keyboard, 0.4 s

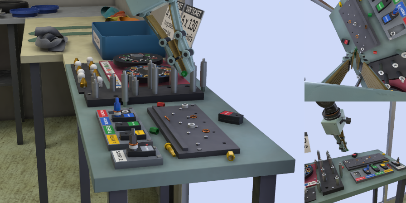R 81 288 1247, 41 89 -19, -81 45 38, 7. Camera 1208, 0 29 96, 100 0 0

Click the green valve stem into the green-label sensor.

> a39 r9 s39 i7 e15 l19 x7
